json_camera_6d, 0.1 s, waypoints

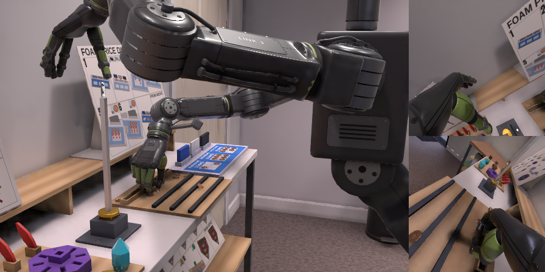R -129 145 1114, 0 97 23, -34 21 -92, 5, tips 18 32 107, 18 60 108, 6 43 71, -10 41 63, -21 40 57. L -253 -131 883, 0 97 22, 95 7 -30, 96, tips 15 12 123, 21 -106 124, 4 -106 125, -13 -107 122, -28 -104 102. Base. Camera 395, 1 -97 -22
{"right": {"position": [-0.129, 0.145, 1.114], "rotation": [0.941, 0.079, -0.328, -0.337, 0.212, -0.917], "gripper": 0.005, "thumb": [0.018, 0.032, 0.107], "index": [0.018, 0.060, 0.108], "middle": [0.006, 0.043, 0.071], "ring": [-0.010, 0.041, 0.063], "little": [-0.021, 0.040, 0.057]}, "left": {"position": [-0.253, -0.131, 0.883], "rotation": [0.311, -0.212, 0.927, 0.951, 0.071, -0.302], "gripper": 0.096, "thumb": [0.015, 0.012, 0.123], "index": [0.021, -0.106, 0.124], "middle": [0.004, -0.106, 0.125], "ring": [-0.013, -0.107, 0.122], "little": [-0.028, -0.104, 0.102]}, "base": [0.000, 0.000, 0.000]}

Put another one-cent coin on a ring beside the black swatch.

{"right": {"position": [-0.129, 0.147, 1.115], "rotation": [0.941, 0.076, -0.330, -0.339, 0.215, -0.916], "gripper": 0.000, "thumb": [0.018, 0.035, 0.105], "index": [0.019, 0.056, 0.106], "middle": [0.006, 0.043, 0.069], "ring": [-0.010, 0.041, 0.061], "little": [-0.021, 0.040, 0.055]}, "left": {"position": [-0.253, -0.131, 0.883], "rotation": [0.311, -0.211, 0.927, 0.951, 0.073, -0.302], "gripper": 0.096, "thumb": [0.015, 0.012, 0.123], "index": [0.021, -0.106, 0.124], "middle": [0.004, -0.106, 0.125], "ring": [-0.013, -0.107, 0.122], "little": [-0.028, -0.104, 0.102]}, "base": [0.000, 0.000, 0.000]}
